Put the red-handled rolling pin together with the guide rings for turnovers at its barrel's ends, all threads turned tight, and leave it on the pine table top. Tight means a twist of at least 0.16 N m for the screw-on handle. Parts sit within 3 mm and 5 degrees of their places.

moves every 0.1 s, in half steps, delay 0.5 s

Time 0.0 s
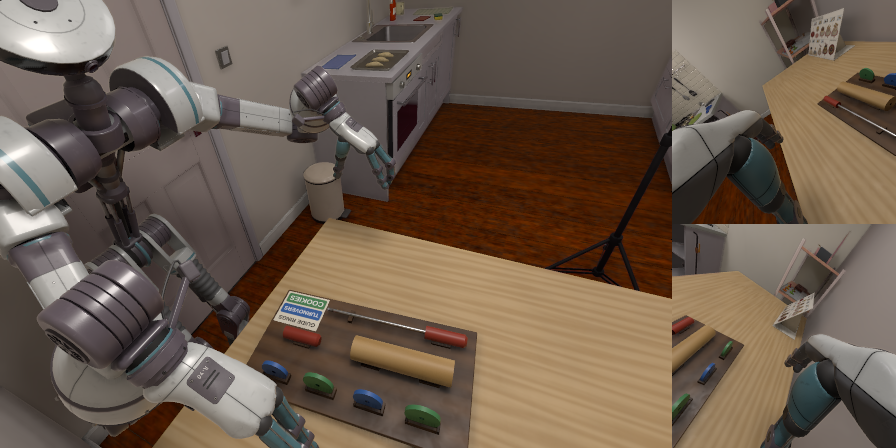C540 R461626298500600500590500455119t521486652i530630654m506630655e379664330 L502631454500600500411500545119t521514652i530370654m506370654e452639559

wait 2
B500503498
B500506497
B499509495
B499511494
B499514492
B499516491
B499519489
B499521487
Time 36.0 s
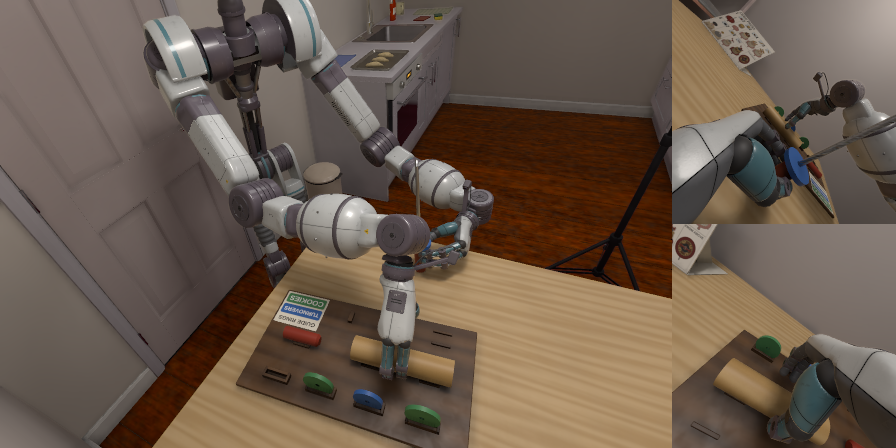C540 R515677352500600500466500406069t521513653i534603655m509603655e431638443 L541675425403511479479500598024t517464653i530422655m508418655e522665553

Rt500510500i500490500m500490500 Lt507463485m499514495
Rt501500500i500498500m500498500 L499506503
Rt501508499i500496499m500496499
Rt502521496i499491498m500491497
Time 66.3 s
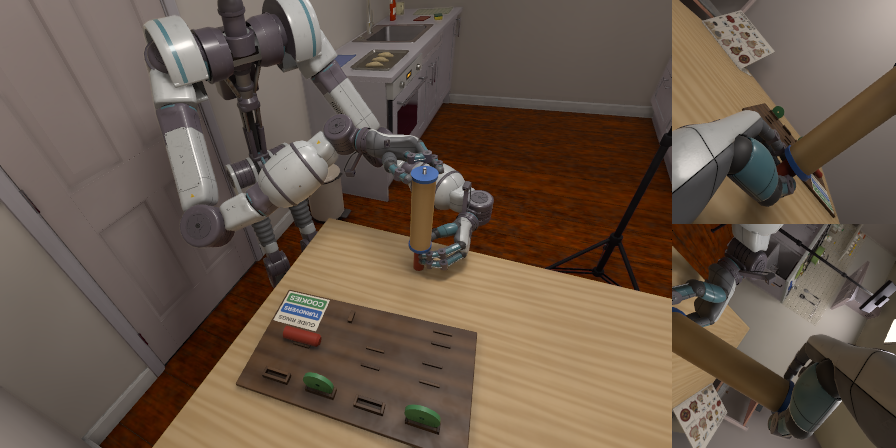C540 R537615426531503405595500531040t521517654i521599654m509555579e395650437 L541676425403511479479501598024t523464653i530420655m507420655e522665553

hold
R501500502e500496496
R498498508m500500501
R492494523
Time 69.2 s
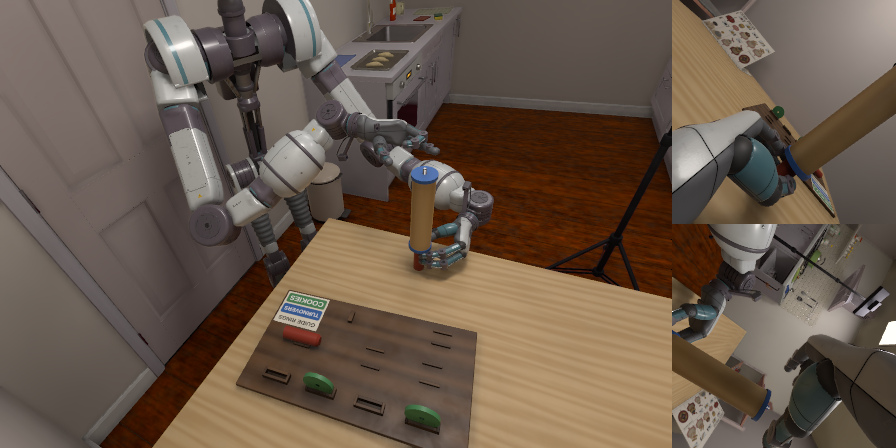C540 R532610441531503405595500531079t521496654i527622656m507569635e398653441 L541676425403511479479501598023t523464653i530420655m507420655e522665553

hold
R498498513506504499500t500502501i500496501m500497500e513502507
R493492529514508497500t500505501i500492501m500494500
R484486554527514495500t500508501i500490500m500491500
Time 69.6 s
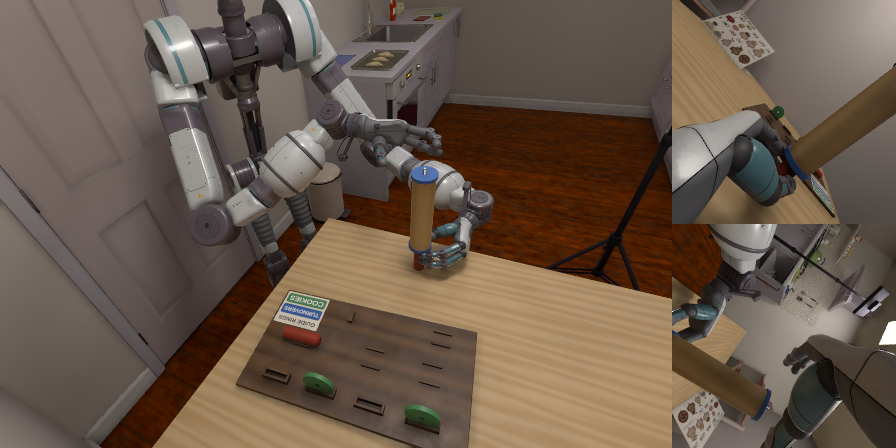C540 R532610441531503405595500531119t521486652i533630654m509626655e398653441 L541676425403511479479501598023t523464653i530420655m507420655e522665553

R477486567536520492500t500511501i500490500m500490500 Lt503465486i499525490m499512496
R470492557542526489500t500511501i500491500m500489500
R462506527546530489500i500490500m500489500
R454526482547534486500i500490500m500489500
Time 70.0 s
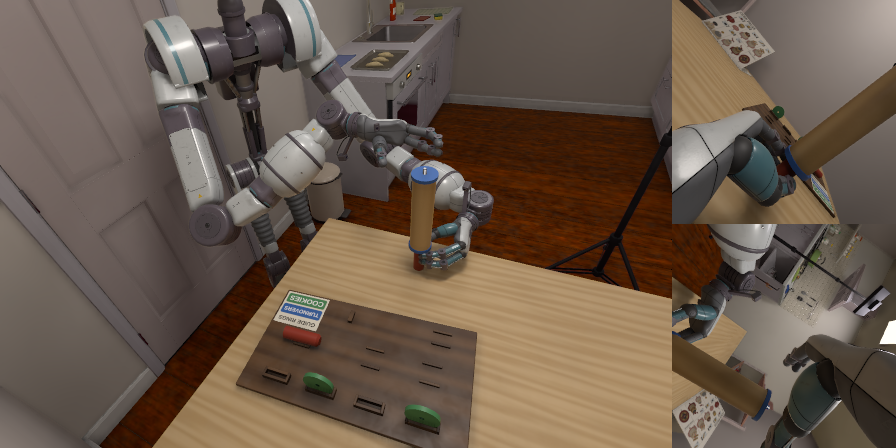C540 R532610441530504405595499530119t521487652i533628654m509629654e399653442 L541676425403511479479501598023t523464653i530420655m507420655e522665553

R448542446546536484500t500502498i500490500m500489500e493534554
R445552423543536483500t500505499i500490500m500489500
R445554416542538482500t500508500i500489500m500490500
R445556416541540483500t500510500i500489500m500490500
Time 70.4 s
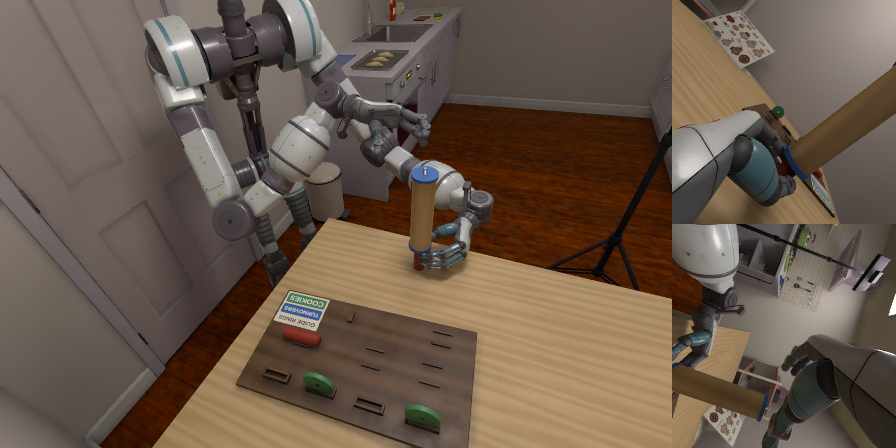C540 R527609453519526405598488516096t521499655i533615655m509616654e410660456 L541676425403511479479501598023t522464653i530420655m506420655e522665553

R445556416538542482500t500511500i500495500m500490500
R444556414535542481500t500510500i500495500m500495500
R443558412532544480500t500510500i501496500m500496500e482514521
R443560412531544481500t500511500e471504488
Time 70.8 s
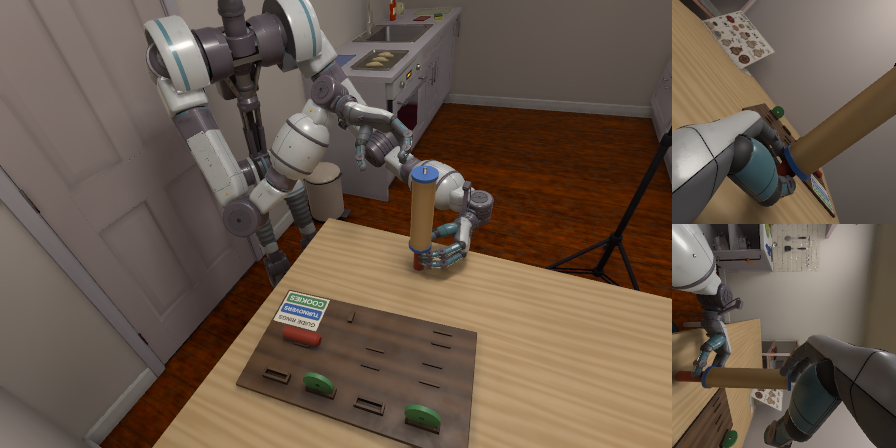C540 R515617445502555416596476486077t521505653i533601655m509602654e410668468 L541676425403511479479501598023t522464653i530420655m506420655e522665553

R443558412528546480500t500502500i500498500m500497500e474502485
R441558412526548481500t500500499m500499500e487506505
R443560415525548479500t500502500e498508522
R443558415524550480500t500503500i500499500e500506516
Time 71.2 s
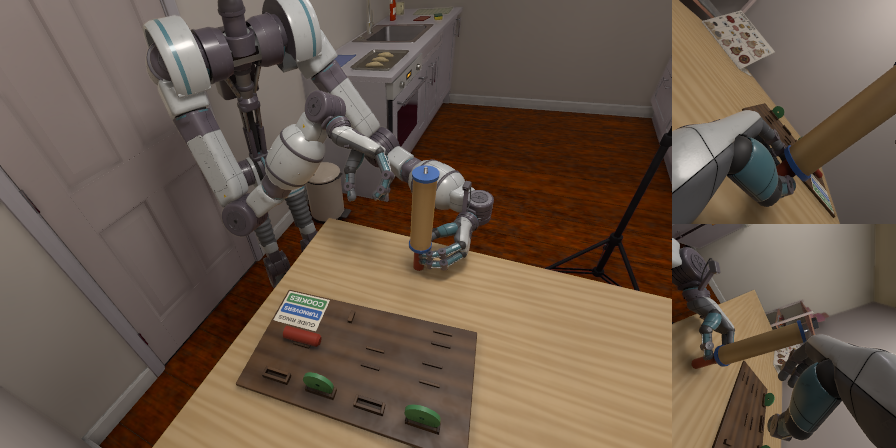C540 R503630428489577437584473452053t521517653i533592655m509590654e406673477 L541676425403511479479501598023t522464653i530420655m506420655e522665553

R443560415521550480500t500506499i500498499m500498499e483498486
R440560414517552482500t500502500i500501500m500501500e482498480
R437560413516552482500e498498492
R441560416516554482500e514498504
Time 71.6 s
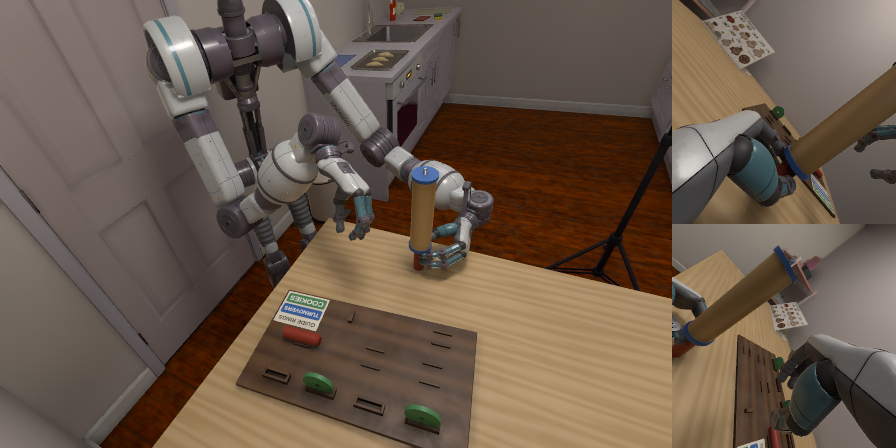C540 R491643411484591461559477422044t521524653i534588655m509588654e402674477 L540676425403511479479501598023t523464653i530420655m506420655e522665553

R443562420514554483500
R446560425510550485500 L501502502501500502500
R452556433509546488500
R466542450505534493500
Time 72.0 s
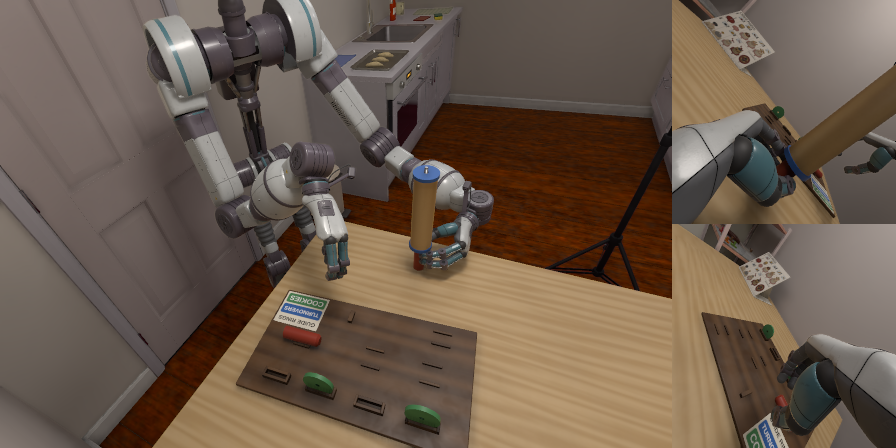C540 R479656394488598482523485404038t521528653i533587654m509587654e400674477 L541676425403511479479501598023t522464653i530420655m506420655e522665553

R478526468502522495500
R491514487 L500502500
hold
hold
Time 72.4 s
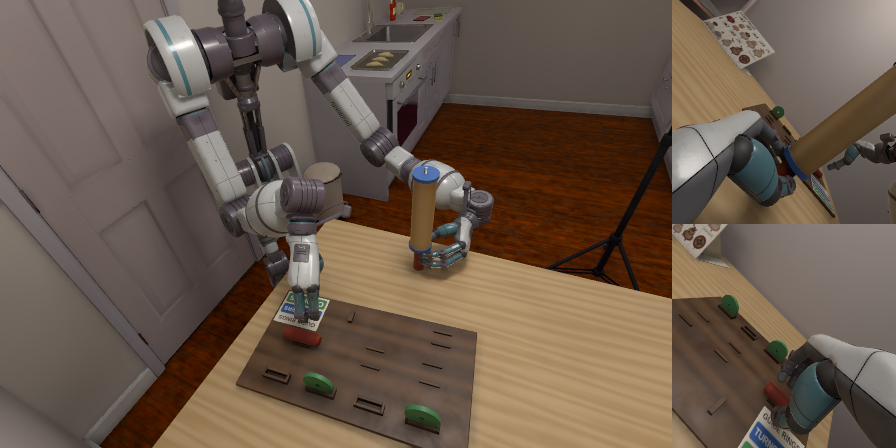C540 R467669378496600497484496401040t521528653i534588655m509588654e403673477 L541676425403511479479501598023t522464653i530420655m506420655e522665553

R500506500
R500514500500502500500
R499526498e490504503
R499532498499502503500e474506494
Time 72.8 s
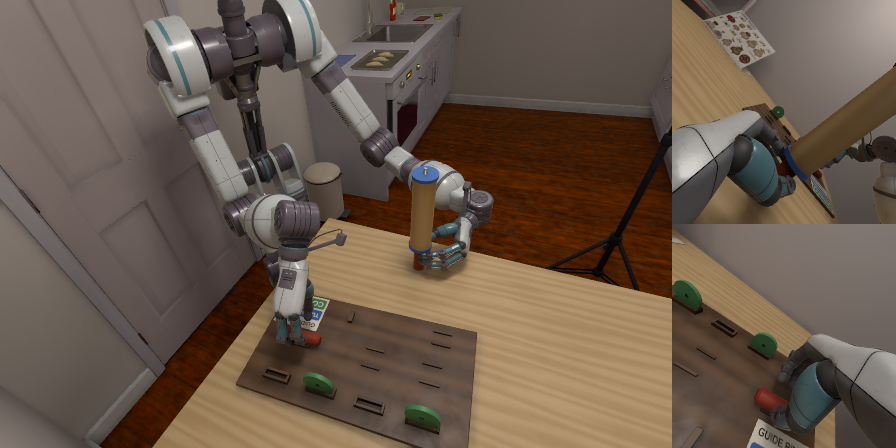C540 R461676371501600501467501406040t521528653i534588655m509588654e406672476 L541676425403510479479500598023t522464653i530420655m506420655e522665553

R497534499e459506483
R499530498e455504479
R500526500e463500482
R500522500e472500486
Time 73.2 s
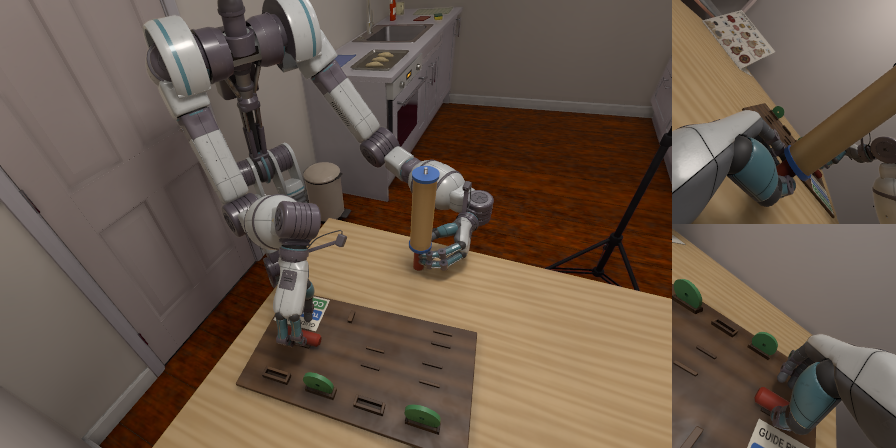C540 R461677371500600500466500406040t521528653i534588655m509588654e406673477 L541676425403510479479500598023t522464653i530420655m506420655e522665553

R500514500e477500487 Lt503465487
R500510500e479498486
Re488498491
hold
